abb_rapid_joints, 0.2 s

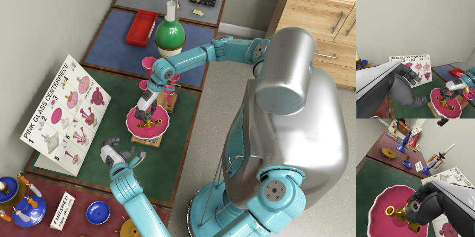R joints 34 45 -42 105 59 -61 -8, 461 -188 149, -2 2 -100, 68 73 0, 26, tips 15 25 124, 24 66 126, 6 67 125. L joints 56 41 -48 104 81 -53 46, 496 60 346, -23 -73 -65, -96 29 0, 40, tips 15 -19 125, 24 -74 126, 6 -75 125. Torso joints 407. Base. Camera 308 537 1308, 2 -53 -85, -100 -9 4
T_ROB_R: MoveAbsJ [34.2,44.7,-41.6,105.0,59.3,-61.5,-7.9], vmax, fine, tool0;
T_ROB_R: g_MoveTo 26.2;
T_ROB_R: Set_thumb [14.8,25.2,124.1];
T_ROB_R: Set_index [24.3,66.2,125.6];
T_ROB_R: Set_middle [5.9,66.6,124.9];
T_ROB_L: MoveAbsJ [56.5,41.1,-47.9,103.8,81.2,-53.2,46.3], vmax, fine, tool0;
T_ROB_L: g_MoveTo 40.4;
T_ROB_L: Set_thumb [15.0,-19.0,124.6];
T_ROB_L: Set_index [23.6,-74.3,125.5];
T_ROB_L: Set_middle [6.1,-74.6,125.0];
Set_torso [406.6];
Set_base [0.0,0.0,0.0];

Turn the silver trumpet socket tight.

T_ROB_R: MoveAbsJ [42.4,42.2,-45.3,92.1,80.6,-68.2,-42.9], vmax, fine, tool0;
T_ROB_R: g_MoveTo 25.8;
T_ROB_R: Set_thumb [14.7,25.6,124.1];
T_ROB_R: Set_index [24.3,66.4,125.7];
T_ROB_R: Set_middle [6.0,66.1,125.6];
T_ROB_L: MoveAbsJ [56.5,41.1,-47.8,103.8,81.3,-53.2,46.2], vmax, fine, tool0;
T_ROB_L: g_MoveTo 40.2;
T_ROB_L: Set_thumb [14.9,-19.4,124.8];
T_ROB_L: Set_index [23.6,-74.5,125.5];
T_ROB_L: Set_middle [6.1,-75.0,125.1];
Set_base [0.0,-0.1,0.0];
